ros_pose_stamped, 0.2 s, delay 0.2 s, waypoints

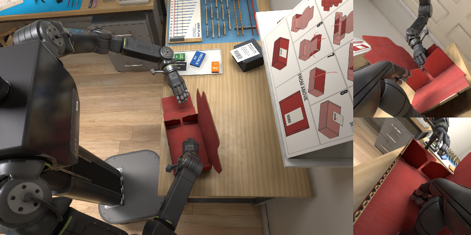R 410 -31 814, 1 1 -100, 14 99 1, 60, tips 12 1 104, 18 74 105, 3 75 105, -10 77 102, -23 78 91. L 414 227 843, 11 -58 -81, -17 79 -59, 81, tips 13 11 103, 18 -89 104, 3 -89 105, -11 -90 102, -24 -87 86. Base. Camera 409 -300 1723, -2 44 -90, 98 -16 -10
right_pose: {position: {x: 0.4099, y: -0.0306, z: 0.8141}, orientation: {x: 0.070, y: 0.998, z: 0.005, w: 0.003}}
right_gripper: {position: 0.0604}
right_thumb: {thumb_x: 0.0123, thumb_y: 0.0014, thumb_z: 0.1039}
right_index: {index_x: 0.0176, index_y: 0.0741, index_z: 0.1052}
right_middle: {middle_x: 0.0032, middle_y: 0.0746, middle_z: 0.1046}
right_ring: {ring_x: -0.0103, ring_y: 0.0769, ring_z: 0.1023}
right_little: {little_x: -0.0232, little_y: 0.0781, little_z: 0.0906}
left_pose: {position: {x: 0.4144, y: 0.2272, z: 0.8426}, orientation: {x: -0.100, y: 0.946, z: -0.307, w: 0.025}}
left_gripper: {position: 0.0806}
left_thumb: {thumb_x: 0.0131, thumb_y: 0.0105, thumb_z: 0.1033}
left_index: {index_x: 0.0181, index_y: -0.0891, index_z: 0.1043}
left_middle: {middle_x: 0.0034, middle_y: -0.0893, middle_z: 0.1053}
left_ring: {ring_x: -0.0106, ring_y: -0.0902, ring_z: 0.1023}
left_little: {little_x: -0.0238, little_y: -0.0873, little_z: 0.0861}
base: {forward: 0.0000, left: 0.0000, turn_left: 0.000}

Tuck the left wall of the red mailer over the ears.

right_pose: {position: {x: 0.4092, y: -0.0322, z: 0.8021}, orientation: {x: 0.070, y: 0.998, z: -0.003, w: -0.001}}
right_gripper: {position: 0.0601}
right_thumb: {thumb_x: 0.0124, thumb_y: 0.0028, thumb_z: 0.1042}
right_index: {index_x: 0.0175, index_y: 0.0754, index_z: 0.1053}
right_middle: {middle_x: 0.0031, middle_y: 0.0746, middle_z: 0.1048}
right_ring: {ring_x: -0.0103, ring_y: 0.0772, ring_z: 0.1017}
right_little: {little_x: -0.0231, little_y: 0.0783, little_z: 0.0907}
left_pose: {position: {x: 0.4153, y: 0.2018, z: 0.8526}, orientation: {x: -0.099, y: 0.934, z: -0.341, w: 0.029}}
left_thumb: {thumb_x: 0.0123, thumb_y: 0.0100, thumb_z: 0.1037}
left_index: {index_x: 0.0181, index_y: -0.0892, index_z: 0.1043}
left_middle: {middle_x: 0.0036, middle_y: -0.0889, middle_z: 0.1055}
left_ring: {ring_x: -0.0105, ring_y: -0.0896, ring_z: 0.1022}
left_little: {little_x: -0.0236, little_y: -0.0869, little_z: 0.0863}
base: {forward: 0.0000, left: 0.0001, turn_left: 0.000}
